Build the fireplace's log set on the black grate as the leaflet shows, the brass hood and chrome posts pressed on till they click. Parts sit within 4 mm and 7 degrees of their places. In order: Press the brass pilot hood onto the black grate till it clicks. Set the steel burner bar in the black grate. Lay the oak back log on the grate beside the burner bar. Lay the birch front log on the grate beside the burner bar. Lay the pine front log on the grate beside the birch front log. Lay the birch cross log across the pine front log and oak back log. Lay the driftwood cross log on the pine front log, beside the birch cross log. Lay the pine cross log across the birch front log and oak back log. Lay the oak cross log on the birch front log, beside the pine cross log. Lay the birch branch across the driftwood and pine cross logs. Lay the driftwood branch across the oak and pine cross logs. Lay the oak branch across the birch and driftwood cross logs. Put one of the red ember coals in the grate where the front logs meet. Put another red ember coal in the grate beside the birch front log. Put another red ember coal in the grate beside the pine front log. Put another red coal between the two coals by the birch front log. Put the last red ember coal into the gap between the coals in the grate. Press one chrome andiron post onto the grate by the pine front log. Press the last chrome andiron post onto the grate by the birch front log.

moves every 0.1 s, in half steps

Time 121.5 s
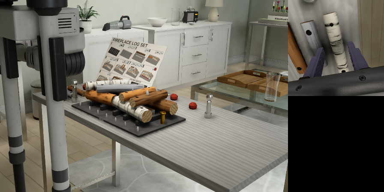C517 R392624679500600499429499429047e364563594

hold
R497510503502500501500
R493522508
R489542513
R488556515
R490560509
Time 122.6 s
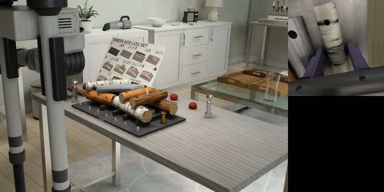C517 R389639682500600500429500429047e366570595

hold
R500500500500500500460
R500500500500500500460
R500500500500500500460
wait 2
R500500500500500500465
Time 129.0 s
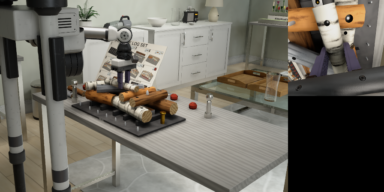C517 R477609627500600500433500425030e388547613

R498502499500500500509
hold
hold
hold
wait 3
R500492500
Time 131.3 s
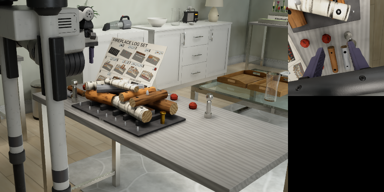C517 R429592667500600500430500429047e370545599

R416526568501502503500
R425542562
R434564555502504501500
R442580549
R451594542
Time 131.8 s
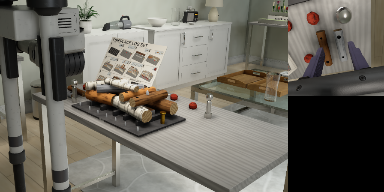C517 R411606681500600500428500430047e370552600

R457594538
R463584531
R468566525499502502500
R479544516
R488526510
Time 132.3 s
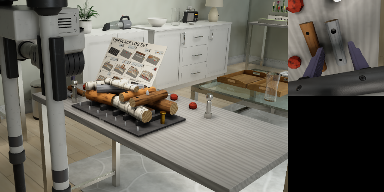C517 R403623687500600499427499431047e372561603

R496512505
R499504502502500501500
hold
hold
R500510500
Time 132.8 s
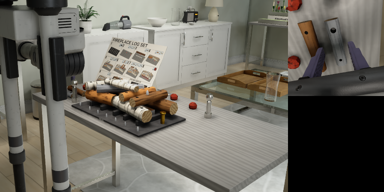C517 R403624687500600500427500431047e372562603

R500524500
R500544500
R500556500
R500560500
R498550499
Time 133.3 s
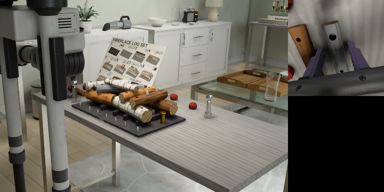C517 R403636688500600500428500431047e373567603

R498532499
R500516500
R500506500
hold
R500500500
R500500500501500498460
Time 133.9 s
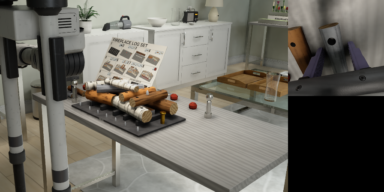C517 R403639687500600500428500431047e373569603

R500500500501500498460
R500500500500500500460
hold
hold
R500500500500500500468
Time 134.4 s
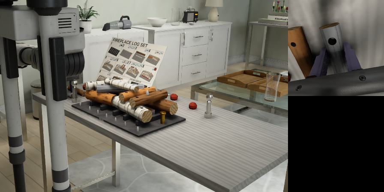C517 R403639687500600500428500431031e373569603

hold
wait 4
R505494498
R514484497498502499500
R528466493498504499500
R544452490500506500500
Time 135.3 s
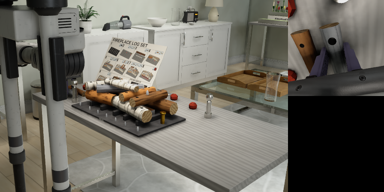C517 R407635686500600500426500432030e373568603

R561434484500508500500e504476506
R573422481500508500500
R578414479500510500500
R580412478500510500500
R583410477498510499500
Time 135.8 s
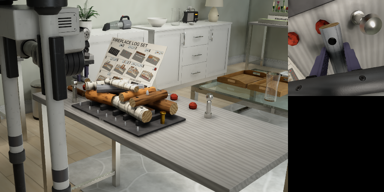C517 R425615682500600500421500438030e375559605

R583412477498510499500
R583422470498512499500
R583432464500512500500
R585450452500512500500
R589466442500514500500
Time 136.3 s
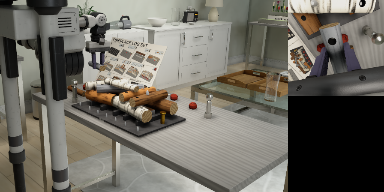C517 R446598672499600500415500447030e381549609

R591482431498514499500
R591492424499516497500
R591498418499516497500
R591500418500516500500
R591500418500516500500
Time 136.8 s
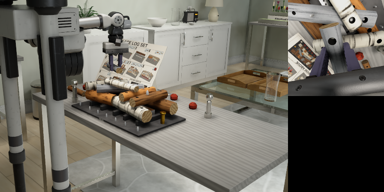C517 R468596653500600500409500459030e387547613

R589500417500516500500
R586498414498516499500
R584498409498516499500
R579500405498516499500
R572500405500516500500
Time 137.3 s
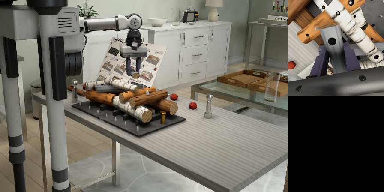C517 R489596631500600500404500472030e399545618

R565506408500514500500
R558512415500512500500
R546516431498510499500
R533518450498508499500
R519518471
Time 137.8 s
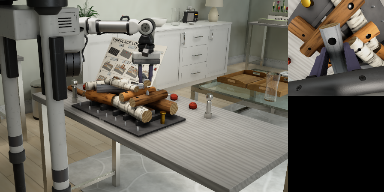C517 R501599614500600500402500480030e411545622

R509516486
hold
R500502500
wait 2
R500502500
R500508500503502499500
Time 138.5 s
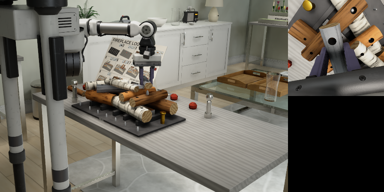C517 R502601613500600499402500481030e412546623

R500512500
R500512500
R500510500
R500510500
R500512500
